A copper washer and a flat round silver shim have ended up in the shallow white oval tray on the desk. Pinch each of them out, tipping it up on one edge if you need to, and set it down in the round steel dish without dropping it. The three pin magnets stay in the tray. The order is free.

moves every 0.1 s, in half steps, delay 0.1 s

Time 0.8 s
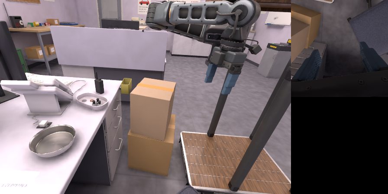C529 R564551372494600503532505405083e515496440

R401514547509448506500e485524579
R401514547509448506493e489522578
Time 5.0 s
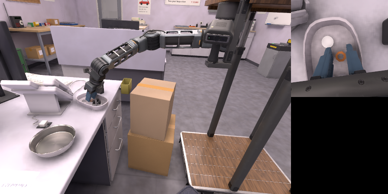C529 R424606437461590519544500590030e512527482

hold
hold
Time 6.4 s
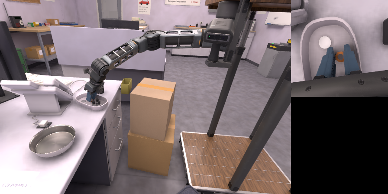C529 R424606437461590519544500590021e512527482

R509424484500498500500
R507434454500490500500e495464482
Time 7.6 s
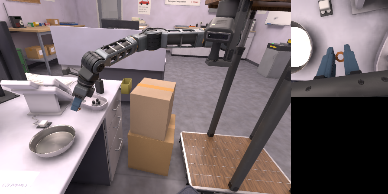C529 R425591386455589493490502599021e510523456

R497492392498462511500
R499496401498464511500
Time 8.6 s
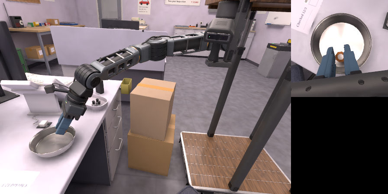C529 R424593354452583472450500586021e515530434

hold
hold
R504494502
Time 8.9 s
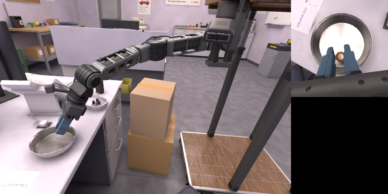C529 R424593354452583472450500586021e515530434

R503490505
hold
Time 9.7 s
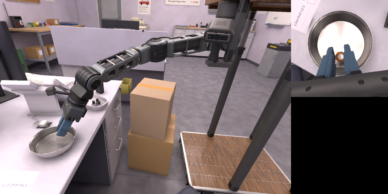C529 R424596354452583472450500587021e515531433

R497528500
R498518501
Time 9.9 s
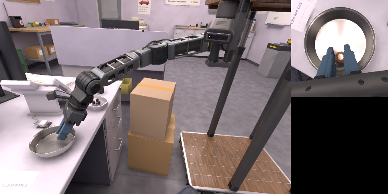C529 R423600354452583472450500586021e516534431

R501512502
R502510503
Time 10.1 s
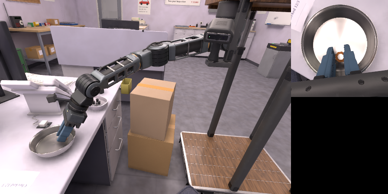C529 R423602354452583472450500587021e517536429

hold
hold
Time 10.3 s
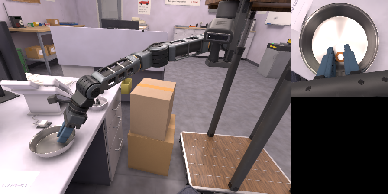C529 R423603354451583472450500586021e518537429

hold
R501498502500500500513
hold
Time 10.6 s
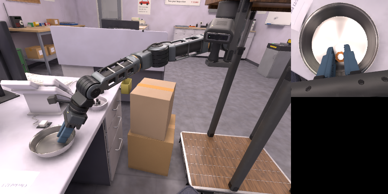C529 R423603354451583472450500586021e518537429

hold
hold
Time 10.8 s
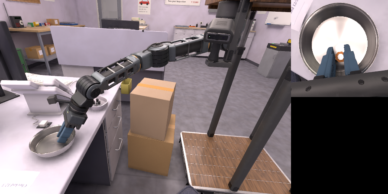C529 R423603354451583472450500586021e518537429

hold
hold
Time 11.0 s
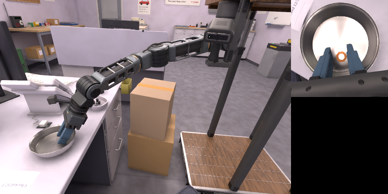C529 R423603354451583472450500586034e518537429

hold
R502498503
hold
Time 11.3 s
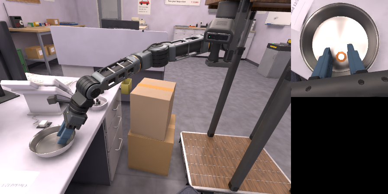C529 R423603354451583472450500586034e518537429

hold
R502480503
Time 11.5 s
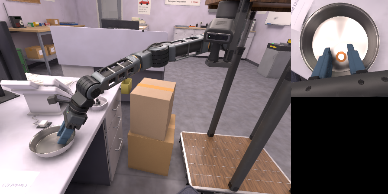C529 R423603354451583472450500586034e518537429

R502458506e489472515
R501430519e479454539
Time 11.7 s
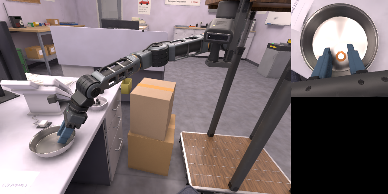C529 R423601354451583472450500587034e517536430

R503424539e473450566
R503444574500504500500
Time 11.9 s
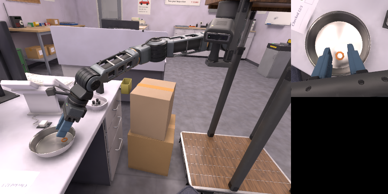C529 R423594356451583472450500587034e515531434

R504474603500508500500
R504492617499510498500
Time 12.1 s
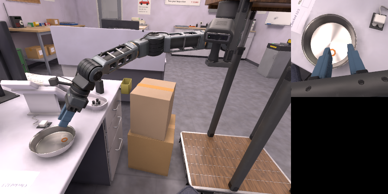C529 R423590365450583473452499588034e512527444

R505496619499512498500e493486612
R502496618498512501500e501486609
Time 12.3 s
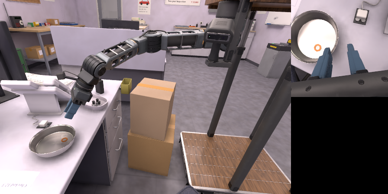C529 R423590377450583475455500589034e511525457

R502496618500512503500e505484601
R503500620500512500500
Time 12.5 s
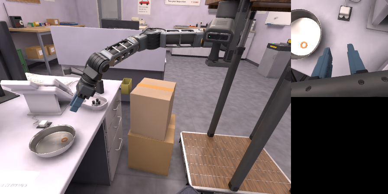C529 R423590390448582477459500591034e510523468

R503496620500512500500
R503498620498512501500
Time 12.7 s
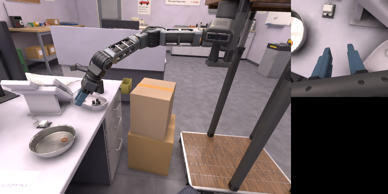C529 R424590402447582479463500593034e511522479

R503496615498510501500e524492586
R502498611500510500500
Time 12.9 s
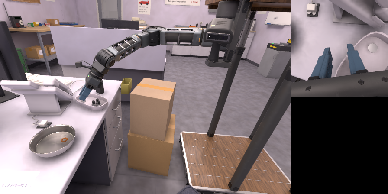C529 R424590415445581481467500595034e514522489

R502498604501510502500
R505498580498508501500
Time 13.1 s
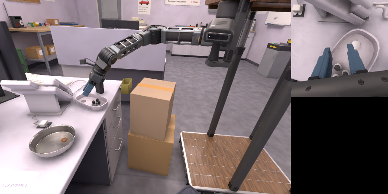C529 R424590427444581483471500596034e516521498

R503496557498506501500
R502496528
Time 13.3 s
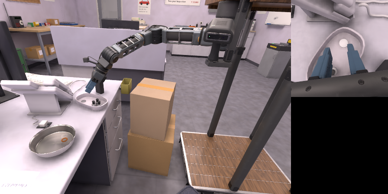C529 R424590434444581484473500596034e519521504

hold
hold
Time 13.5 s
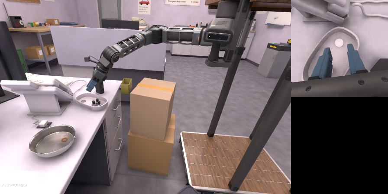C529 R424590437443581484474500597034e520521507

hold
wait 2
R500498497
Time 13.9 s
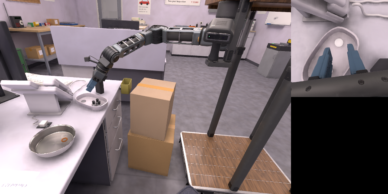C529 R424590437443581485474500597034e520521507

R502498496
hold
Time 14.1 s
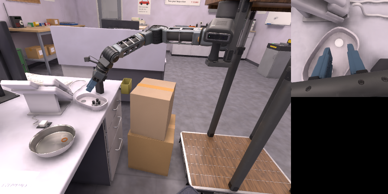C529 R424590436443581485474500597034e520521506

R502496499
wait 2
R495504496
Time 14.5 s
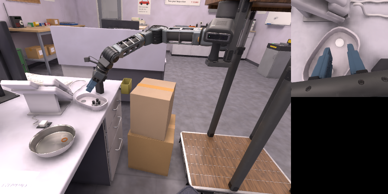C529 R424590436443581485474500597034e520521506

R485514493
R478528489
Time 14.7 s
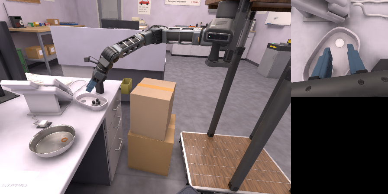C529 R423591436443581485474500597034e520522506

R469538487e484524460
R468544489
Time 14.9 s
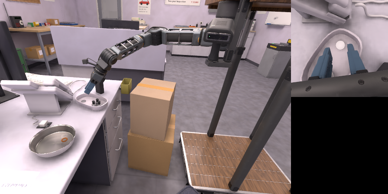C529 R421594435443581485474500597034e518524503

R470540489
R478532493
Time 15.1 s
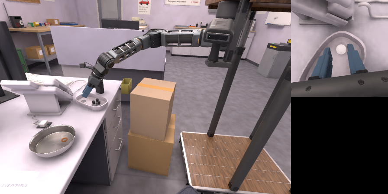C529 R417599433444581485474500597034e517527498

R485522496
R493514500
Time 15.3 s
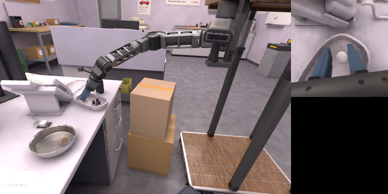C529 R415603432444581485474500597034e516530495

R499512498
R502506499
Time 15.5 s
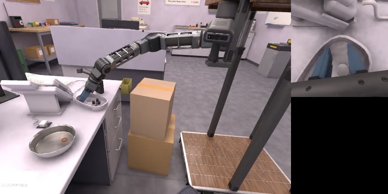C529 R413605432443581485474500597034e516532493

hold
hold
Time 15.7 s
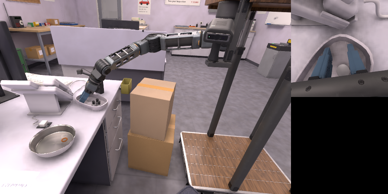C529 R413606432443581485474500597034e516532493

R503488500
R504480502
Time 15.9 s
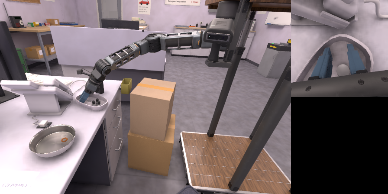C529 R413606432443581485474500597034e516532493

R514480502501502494500
R526490506504500488500
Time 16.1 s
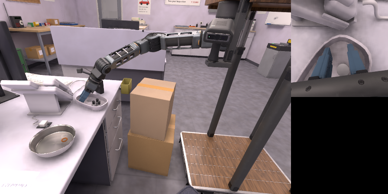C529 R414604432443581485474500597034e516532494

R535496508504500485500
R533498509504500488500
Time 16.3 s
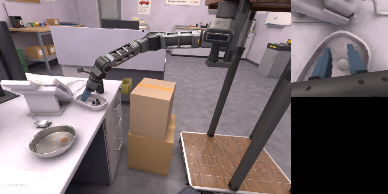C529 R417604433448584486474500597034e516530494

R522502504501500492500
R508508501
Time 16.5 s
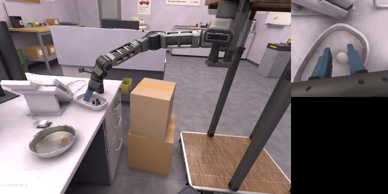C529 R420604434451586487474500597034e516529496

R503510500
R501508502
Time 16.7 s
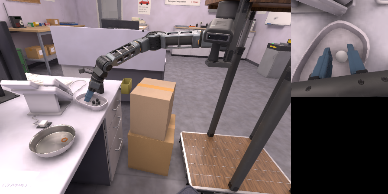C529 R420605434452587487475500597034e516530496

R501504502
hold
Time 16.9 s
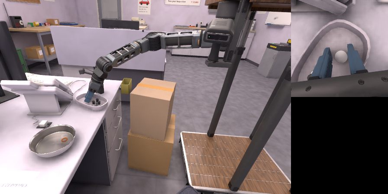C529 R420606434452587487475500597034e516531496

hold
R502498499500500500488
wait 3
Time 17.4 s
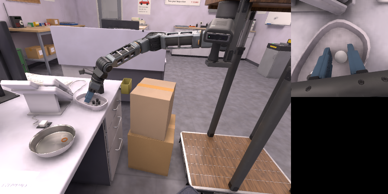C529 R420606434452587487475500597034e516531495

hold
hold
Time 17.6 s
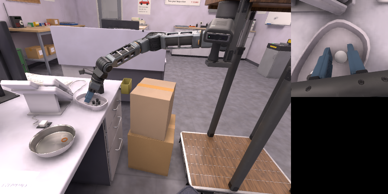C529 R420606434452587487475500597029e516531495

hold
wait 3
R503480500500500500492e498484501
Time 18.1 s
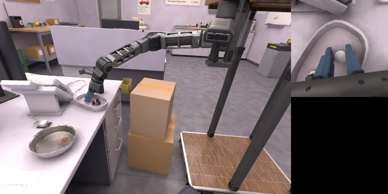C529 R420606434452587487475500597027e516531495

R504460499
R507432495
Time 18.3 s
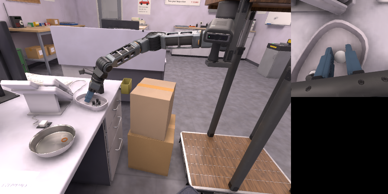C529 R421606434452587487475500597027e516530496

R507422483
R505434448500496503500
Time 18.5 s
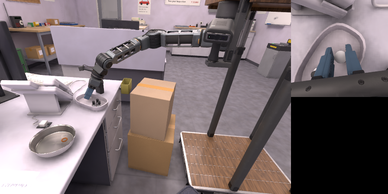C529 R421599434452587487475500597026e516526497

R501458411498492504500e482484449
R501478390497490507500e480494433
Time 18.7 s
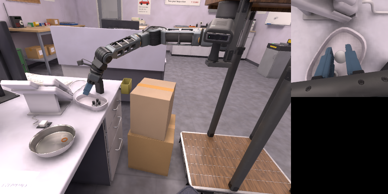C529 R421592429452586487474500596026e515522495

R499488384494488509500e485502433
R497492385492486510500
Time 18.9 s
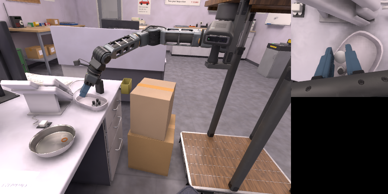C529 R421590417451585484470500595026e513522488

R498500386494484509500
R497498385495486511500
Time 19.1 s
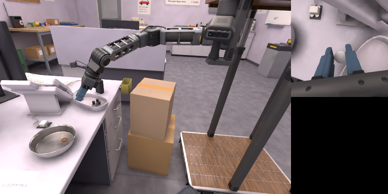C529 R421589405449583479465502594026e512522481

R497494385495486511500
R499494384495486511500e495512416
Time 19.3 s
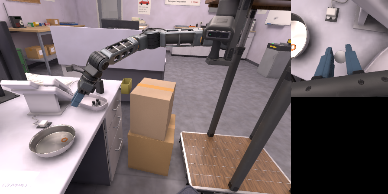C529 R420590393447581475460502592026e511524473

R499494384494486512500e499510415
R498492386495486513500
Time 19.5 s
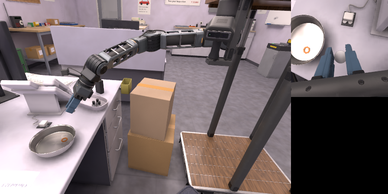C529 R420590380446579471455502589026e510526464

R498492386496486512500
R499496394495488511500
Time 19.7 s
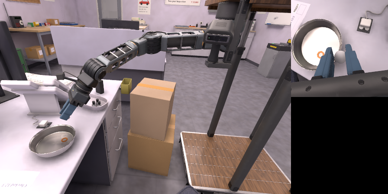C529 R420589368444576467451502587026e511527455

R499498408495488511500
R500508437497490510500
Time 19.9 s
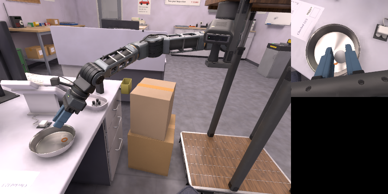C529 R419589357443573463447501585026e512530444

R500516466497494507500
R499510488
